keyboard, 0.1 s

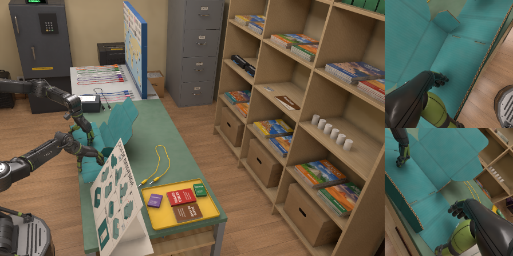R -420 982 1203, 1 100 0, 72 -1 70, 79, tips 15 0 125, 21 94 125, 4 94 125, -12 95 122, -27 96 107. L -549 1010 1460, -41 91 3, -91 -41 4, 96, tips 16 9 123, 22 -106 124, 4 -105 125, -12 -107 121, -28 -103 103. Base. Camera 1899, 4 52 85, 100 -7 0

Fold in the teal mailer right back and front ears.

R> a9 f3 s7
